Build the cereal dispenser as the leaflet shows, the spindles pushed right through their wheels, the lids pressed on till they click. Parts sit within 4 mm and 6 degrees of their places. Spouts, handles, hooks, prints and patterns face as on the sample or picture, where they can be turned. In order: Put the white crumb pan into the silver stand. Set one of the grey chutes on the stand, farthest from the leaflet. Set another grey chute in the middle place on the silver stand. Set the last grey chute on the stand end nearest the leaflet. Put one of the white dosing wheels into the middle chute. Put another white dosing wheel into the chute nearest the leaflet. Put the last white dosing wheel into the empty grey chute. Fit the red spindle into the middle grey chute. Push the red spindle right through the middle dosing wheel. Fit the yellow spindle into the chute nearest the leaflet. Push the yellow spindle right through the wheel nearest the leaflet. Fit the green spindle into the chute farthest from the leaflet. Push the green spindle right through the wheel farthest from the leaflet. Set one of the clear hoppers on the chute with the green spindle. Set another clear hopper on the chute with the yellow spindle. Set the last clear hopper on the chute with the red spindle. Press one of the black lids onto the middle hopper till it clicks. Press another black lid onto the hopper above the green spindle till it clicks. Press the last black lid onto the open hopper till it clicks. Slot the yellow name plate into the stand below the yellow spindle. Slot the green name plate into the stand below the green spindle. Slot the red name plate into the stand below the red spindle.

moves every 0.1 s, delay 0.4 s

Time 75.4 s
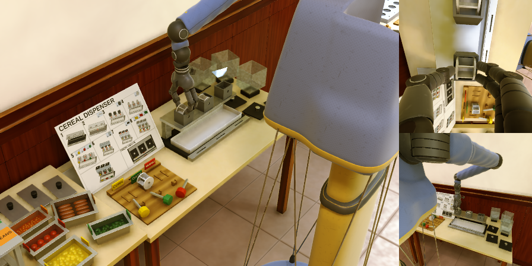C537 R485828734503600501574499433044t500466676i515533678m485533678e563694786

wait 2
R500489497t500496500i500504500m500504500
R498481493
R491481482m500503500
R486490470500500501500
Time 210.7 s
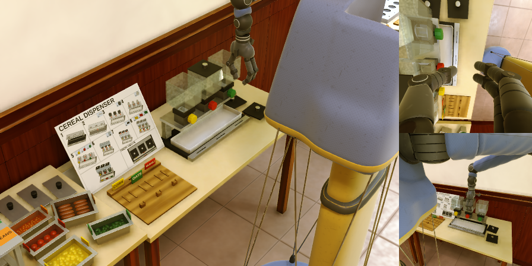C537 R550801748502600499578498437036t500470677i515528678m485529678e625667806

R521539529
R517536532
R516536534
R514535536501499501500
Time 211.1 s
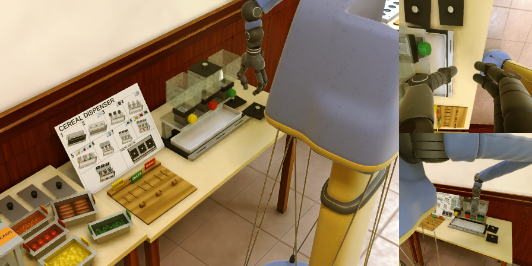C537 R562818755502600499578498437036t500470677i515528678m485529678e638678807

R511533537e514512498
R509532539e509509499
R508531541e505511498
R507531540501500501500e502512498
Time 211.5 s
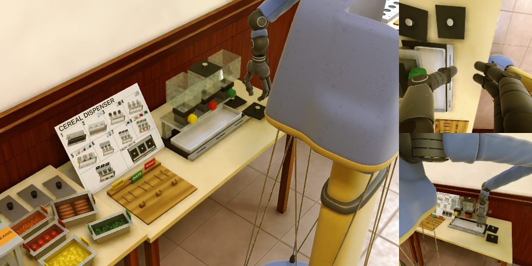C537 R570834768502600499578498437036t500470677i515528678m485529678e648684806

R506531538
R505528528e503522497
R503523518e508526495
R502513508e507520496
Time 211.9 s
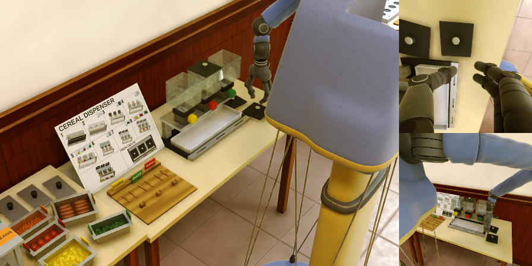C537 R574849785501600499578499438036t500470677i515528678m485529678e651689805

R500503502501500501500e504509498
Re500501500
hold
hold
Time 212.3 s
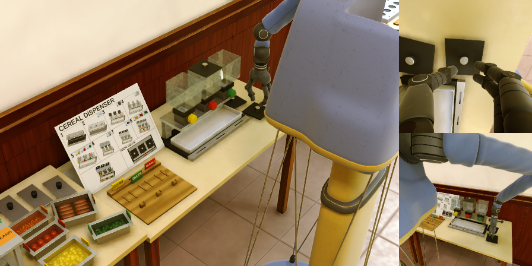C537 R576862798501600499578499438036t500470677i515528678m485529678e652697804

hold
hold
hold
hold
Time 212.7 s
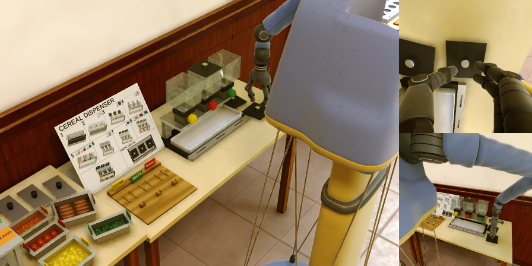C537 R576863799500600500578500438036t500470677i515528678m485529678e652698804

hold
R500508502t500505500i500495500m500495500
R500517504
R500522503t500505500i500495500m500495500
R500519502t500505500i500495500m500495500
R501513500t500505500i500495500m500495500
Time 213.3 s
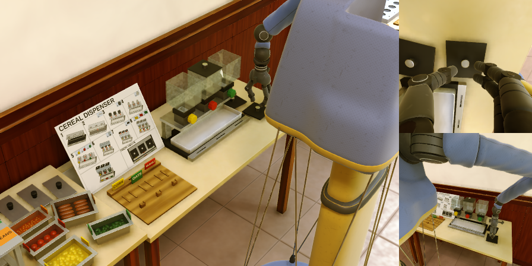C537 R576863799500600500578500438036t500470677i515528678m485529678e652698804

R500506499t500505500i500495500m500495500
Rt500505500i500495500m500495500
Rt500505500i500495500m500495500
Rt500499500i500495500m500495500
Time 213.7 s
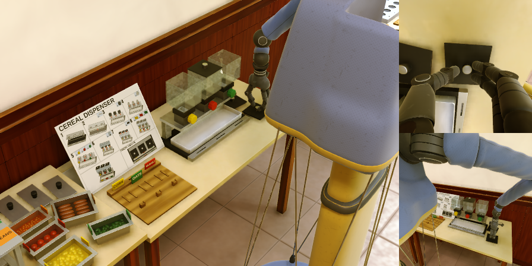C537 R576870801500600500578500438026t500475676i515524678m485524678e649703803

Rt500503499i500497499m500497499
Rt500511496i500492497m500492497
Rt500519492i500489495m500488495
Rt500520491i500487494m500487494
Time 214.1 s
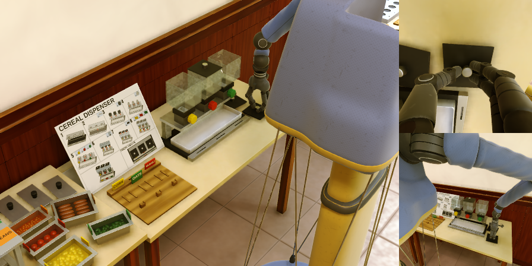C537 R576873801500600500578500438015t500481677i515518678m485518678e648704803

Rt500520491i500486494m500485494
R500497499
R500489499
R500477498
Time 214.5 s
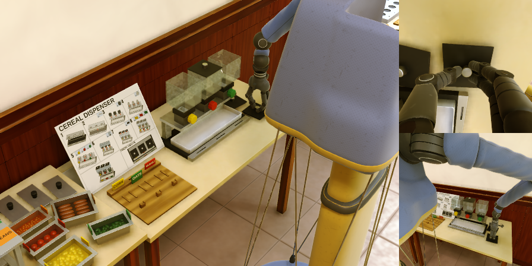C537 R576873801500600500578500438012t500482677i515516678m485517678e648704803

R500462495
R499451492500501500500e517476502
R498446486e516473502
R497446480
